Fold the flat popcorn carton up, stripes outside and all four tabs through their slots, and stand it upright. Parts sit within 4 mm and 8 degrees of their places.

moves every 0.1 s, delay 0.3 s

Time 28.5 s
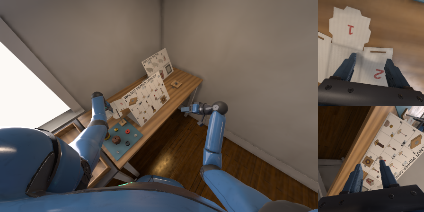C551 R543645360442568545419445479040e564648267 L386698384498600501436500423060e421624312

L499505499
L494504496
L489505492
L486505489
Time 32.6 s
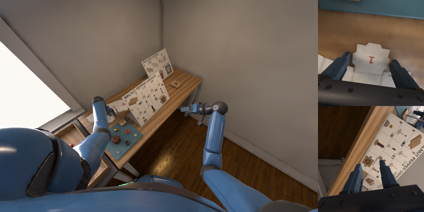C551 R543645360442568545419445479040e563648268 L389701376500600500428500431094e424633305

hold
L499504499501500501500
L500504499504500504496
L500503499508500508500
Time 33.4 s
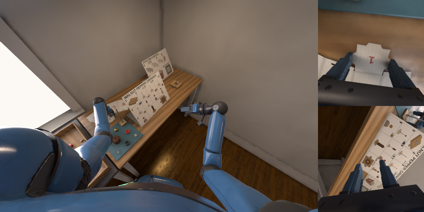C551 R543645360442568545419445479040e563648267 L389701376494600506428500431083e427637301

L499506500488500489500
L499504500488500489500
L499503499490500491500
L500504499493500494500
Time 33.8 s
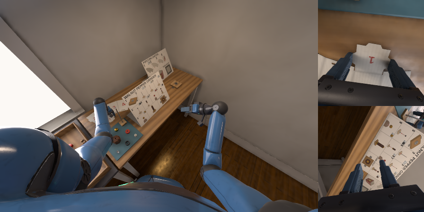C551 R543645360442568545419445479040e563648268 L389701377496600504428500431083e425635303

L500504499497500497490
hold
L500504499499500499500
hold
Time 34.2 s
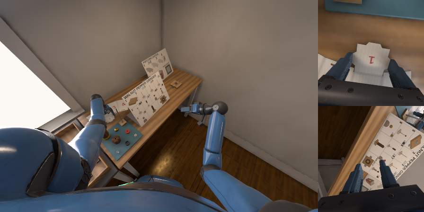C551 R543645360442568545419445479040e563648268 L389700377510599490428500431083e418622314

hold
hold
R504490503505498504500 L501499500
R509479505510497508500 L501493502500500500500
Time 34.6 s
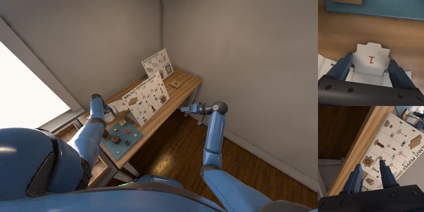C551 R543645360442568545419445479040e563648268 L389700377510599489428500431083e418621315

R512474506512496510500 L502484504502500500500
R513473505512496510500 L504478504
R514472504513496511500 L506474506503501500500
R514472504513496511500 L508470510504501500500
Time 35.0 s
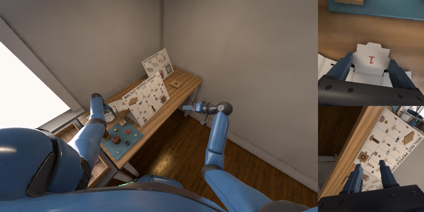C551 R546639361435558549425441471040e566648267 L390698377510599489428500431083e419622313

R514472505512496510500 L511467514505500500500
R513473505512496510500 L513465517507500500500
R514473504513496511500 L515464518508500499500
R515473504513496511500 L517463519508501499500
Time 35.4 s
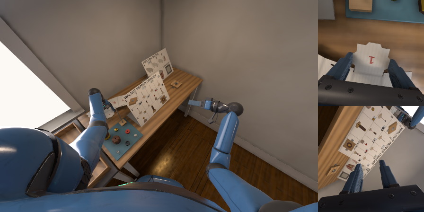C551 R551627364424537554437437454040e570647268 L392686381510599495427504431083e421625312

R515473504513496511500 L519462519509501500500
R515473504513496511500 L521463519509500500500
R515473503513496510500 L523465519509500499500
R516474503512496510500 L523466519509500499500
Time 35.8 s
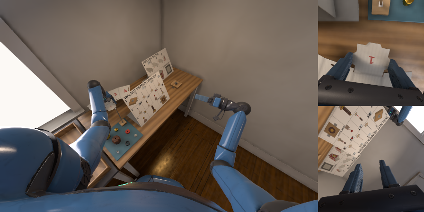C551 R558615366416513553451438439040e575645271 L399670389510599507427512433083e424626312

R516474503512496511500 L525466517509500499500
R516474503512497511500 L526466516509500499500
R515476503512497509500 L528467515509500499500
R513480502510497508500 L530468514509500499500
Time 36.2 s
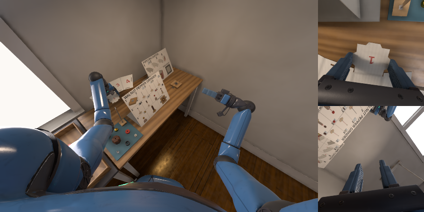C551 R565603367413489548465444425040e580641275 L410654398511597521427522435083e428625314

R508488501506498505500 L531469513509500499500
L532469511509500498500
L533470509509500498500
L534471507508500498500
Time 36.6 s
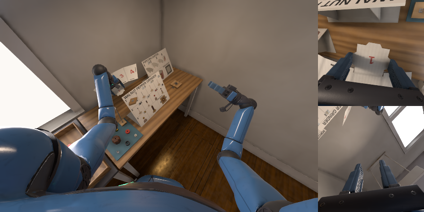C551 R571593369413470540476453415040e584637279 L423639404511593534427532439083e432624317

L536473505508499498500
L538474503508499498500
L539476500507500498500
L539478498506500497500
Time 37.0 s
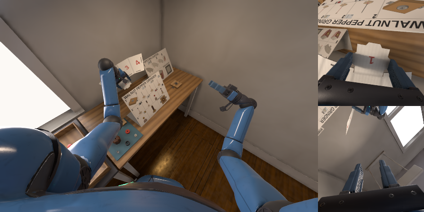C551 R571593369414470540477454414040e584637280 L438626408514588546429541443083e439624319

L540480495506499497500
L540481493505499497500
L540483491505499497500
L541484490505499497500
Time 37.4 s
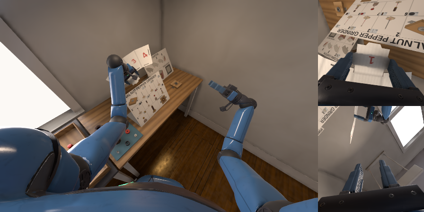C551 R571593369414470540477454414040e584637280 L455616408516582556431549447083e447624319

L541486488504499496500
L541487486503499496500
L541489485503499497500
L541490484504499496500
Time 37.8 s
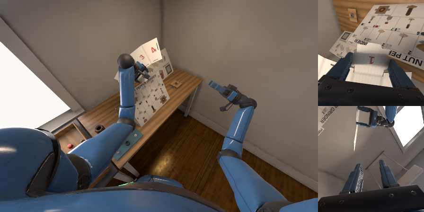C551 R571593369414470540477454414040e584637280 L473608405518576562434556450083e456625318

L541490483503499496500
L541491483503499496500
L540492482503499496500
L540492482503500496500
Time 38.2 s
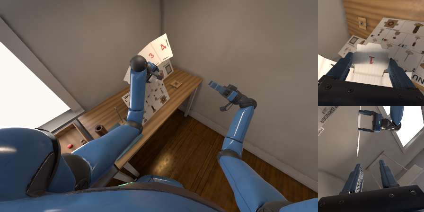C551 R571593369414470540477454414040e584637280 L492603398521572566439563452083e466627315

L541492482503500496500
L540493481503499496500
L540493482504499496500
L541492483504499496500
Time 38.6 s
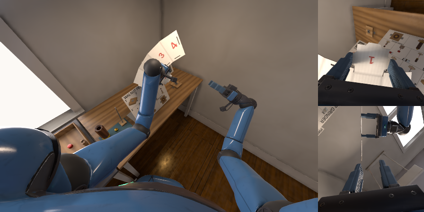C551 R571593369414470540477454414040e584637280 L510600390525567570443568454083e476627311

L541491483504499496500
L541490484505499496500
L541490486506499496500
L541489488506499496500
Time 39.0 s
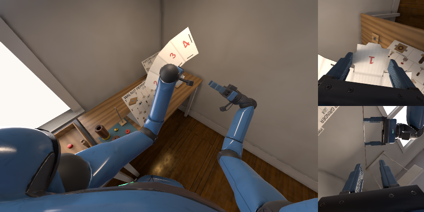C551 R571593369414470540477454414040e584637280 L529596383527562574449574457083e487628305

L539488490506499497500
L535487492507500497500
L521492495
L507497498
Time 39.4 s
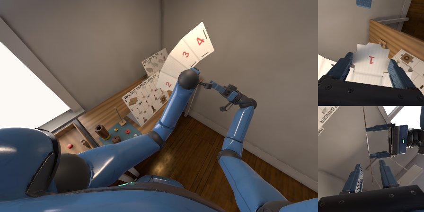C551 R571593369414470540477454414040e584637280 L547592377529554579454580463083e496626299

hold
hold
L499500500
hold
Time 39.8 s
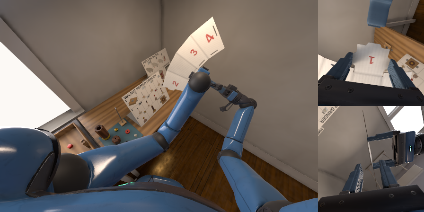C551 R571593369414470540477454414040e584637280 L555589376530549582455583467083e501625296

R491497503
R473493511
R462490516
R462488517
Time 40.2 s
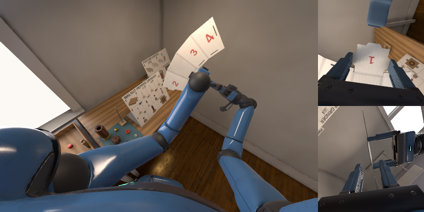C551 R571593369414470540477454415040e584637280 L555589376530549582455583467083e501625296

R473490512
R489496505
hold
hold
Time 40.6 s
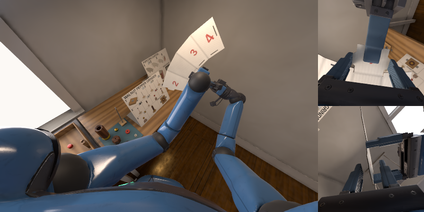C551 R556588375413470540477454414040e579637283 L555589376530549582455583467083e502625296

R501500499500500500460
hold
hold
hold
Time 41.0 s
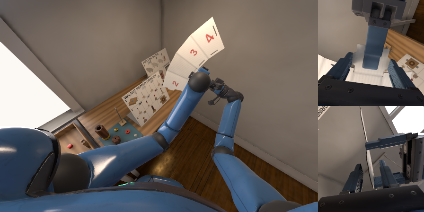C551 R554588376414470540477454414040e577636284 L555589376530549582455583467083e501625296

hold
hold
hold
R500499500
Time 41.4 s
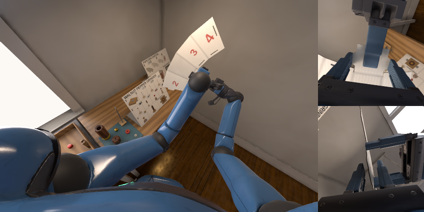C551 R554588376413470540477454415023e578636284 L555589376530549582455583467083e501625296

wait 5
L499500500500500500511
hold
hold
hold
hold
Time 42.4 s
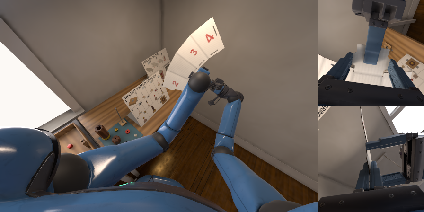C551 R554588376413470540477454415005e577636284 L555589376530549582455583467083e501625296

hold
L498499498501501500500
L486495490507508498500
L472491482513515496492
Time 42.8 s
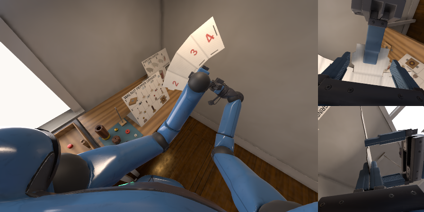C551 R555588376413470540477454414005e577636284 L554589376530549582455583467094e501625296

L460494483516518495500
L452498490516518496477
L450503496515518496500
L452506501515518496472
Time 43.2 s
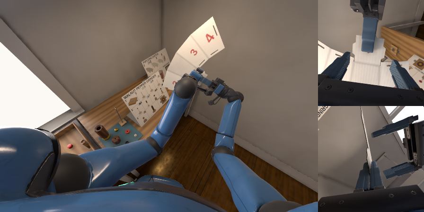C551 R554588376413470540477454414005e577636284 L546587371544536582455588485094e493632294

L455508505515518496500
L456510507515517496483
L458511509514517495500
L461512511514518495500
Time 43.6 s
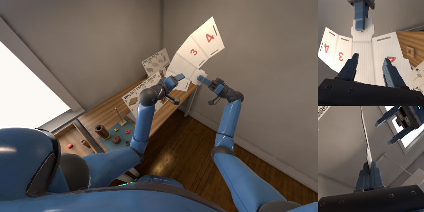C551 R555588376413470540477454415005e578636284 L525589369567515572460590518056e470645287

L465513514516519495500
L469514517518520495500
L478514518519522495500
L489513517519523494500
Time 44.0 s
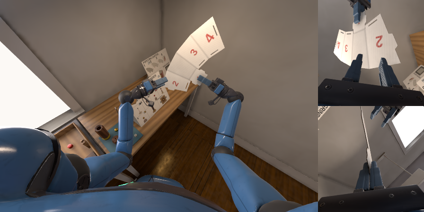C551 R555588376413470540477454414005e578636284 L507594374585496553475585547040e454649282

L506509514519522494500
L524504510519521495500
L536499503517518496500
L541494496513514497460
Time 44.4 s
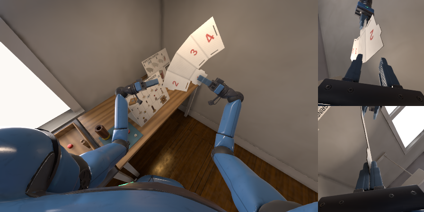C551 R555588376413470540477454415005e578636284 L499601381596478518502568573040e448644294

L531494494507509498500
L513497497
hold
hold
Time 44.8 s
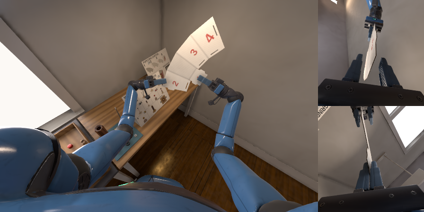C551 R554588376413470540477454415005e577636284 L514599382595471487526549583040e453633310

hold
hold
hold
hold
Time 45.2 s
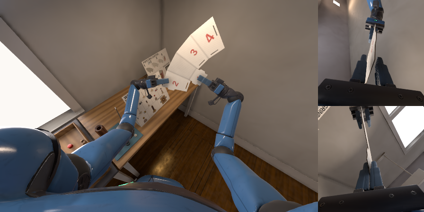C551 R555588376413470540477454415005e578636284 L515599382595471486527548583016e455632312

hold
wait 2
R500499499499501500500
R499499498496506498500
R499498496494511496500
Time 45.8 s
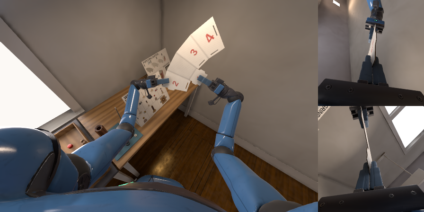C551 R555588376413470540477454415005e577636284 L515599382595471486527548583005e454632312

R498497495493514495500
R497496495492515494500
R496497496492515494500 L500499499499499501500
R496497497492515494500 L500499498497499502500
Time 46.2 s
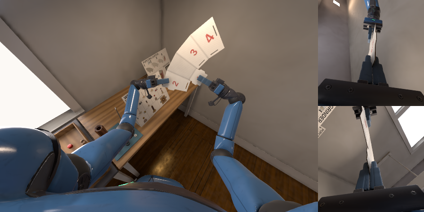C551 R554588375417475549468450420005e576639280 L515599382595471486527548583005e454632312

R496497497491515494500 L499497496491498505500
R496497497491515494500 L499495494486497507500
R495497497492515494500 L499494493484497508500
R495497497492515494500 L499494494484497508500
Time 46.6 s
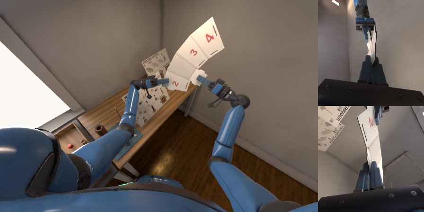C551 R553586373429490570445445436005e573643275 L515599382595471487526550582005e454632311

R495497498492515494500 L499494494484497507500
R495497499491515493500 L499494495483497507500
R495497500491515493500 L500493496483497508500
R494497500492515494500 L500493496484497508500
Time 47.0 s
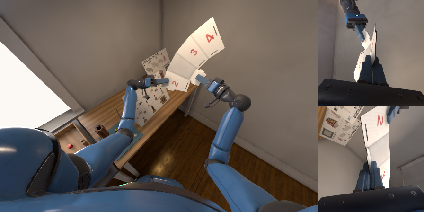C551 R552585372448506585428444459005e569644274 L514597379598481498515571569005e453637306

R494498499492515494500 L500493496484497508500
R494497499491514494500 L500493496484497507500
R495497501491514494500 L501492496484497507500
R495498501491515494500 L501492497483497508500
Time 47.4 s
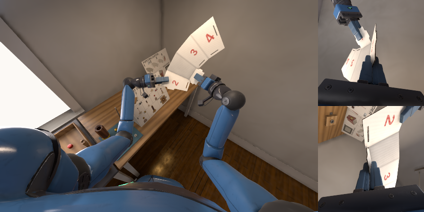C551 R550584371471521593416448485005e562642279 L514594377599492507503587549005e453638304

R495498501491515494500 L501492498483497508500
R495498501492513494500 L501492498483498507500
R496498501494510495500 L502492499484498507500
R497499501495508497500 L502492499484497508500
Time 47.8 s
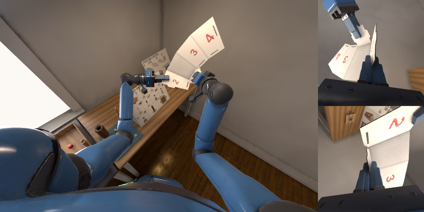C551 R548583371495535594411456511005e553637287 L514591376599506513490596525005e453637306

R498500501497504498500 L503491499484497508500
R500500500499501499500 L503492500484497507500
L503492500483497507500
L503492501484497507500
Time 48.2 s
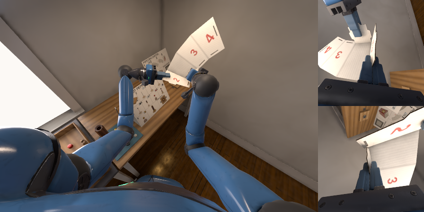C551 R546582372514543589412464531005e544632292 L515588375597521515479598499005e454632311

L503493501486498507500
R499500500 L502494501487498505500
L501496500492499503500
hold
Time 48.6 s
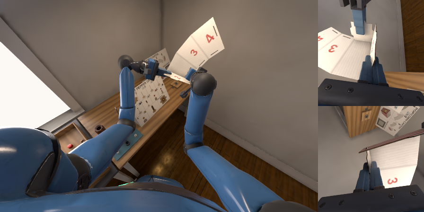C551 R546582372515544589412465532005e543631293 L515584376593535513469591473005e456625318

hold
hold
R500500500500500499519
hold
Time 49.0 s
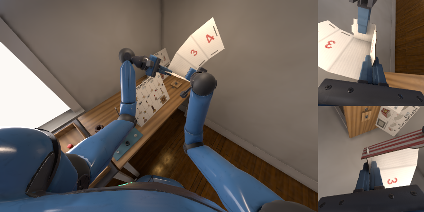C551 R546582372515544589412465532005e543631293 L516583376590542510465585462005e458621322

hold
hold
hold
hold
R502490500503498502500
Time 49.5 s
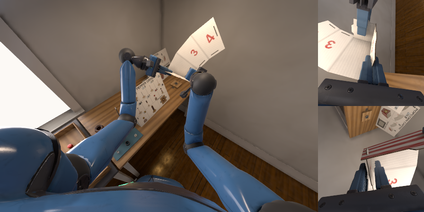C551 R546582372515544588412466532024e543631293 L516583376590542509465585462005e458621322

R507474500506493504500
R514467501509489506500
R523470501511487507500
R530477503511487508476
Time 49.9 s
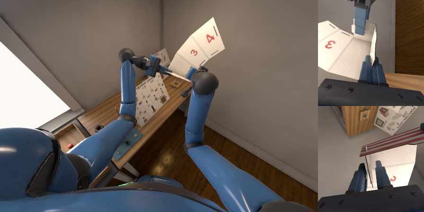C551 R546579372512542590412463529024e544631293 L516583376590541509465585462005e458621322

R533483505511486508500
R533489507511486507500
R532493510512487507500
R530496513512487508500
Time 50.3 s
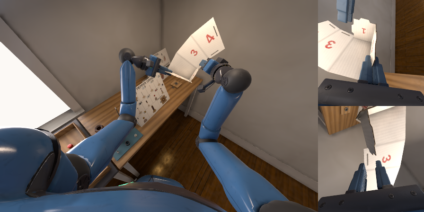C551 R557567373490527596413451505024e559628298 L516583376590542509465585462005e458621322

R528499515511486508500
R524501518511486507500
R520503520512487507500
R515503521512487508500
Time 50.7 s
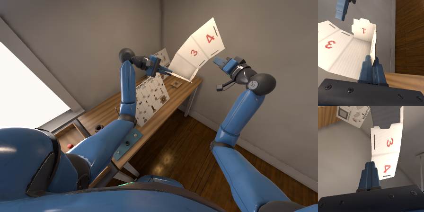C551 R571564379468509594421442479000e576631291 L516583376590542510465585462005e458621322

R509502522511487508500
R503500521511487508500
R496497518511487507500
R488491512511488507500
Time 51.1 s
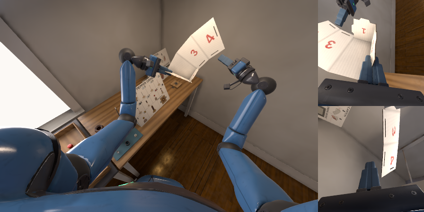C551 R579565388450488586435440453000e584631288 L516583376590542510465585462005e458621322

R481485503511488507500
R479482494508490505500
R482481486505493503500
R485480479502495500500
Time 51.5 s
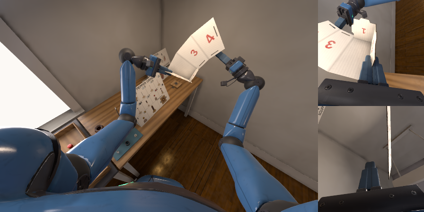C551 R576563395437468571453443433000e585626293 L516583376590542510465585461005e458621321

R488481474499496496500
R487485469497496493500
R483489466497496492500
R478495466497496492500
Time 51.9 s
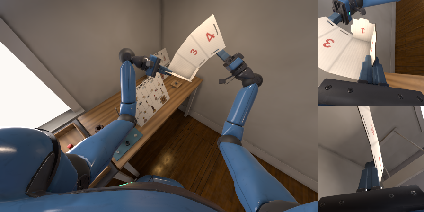C551 R569555388431463562462446425000e584626294 L516583376591541509465586462005e458621322

R475502467497496491500
R473508469497495491500
R472513471497495492500
R472517474497496492500
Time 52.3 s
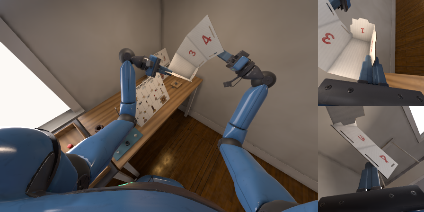C551 R561551373424475559460447425000e584627292 L516583376591541509465585462005e458621322

R473522478497496492500
R473524483497499494500
R474524489498506498500 L500499500
R476523496498511500500
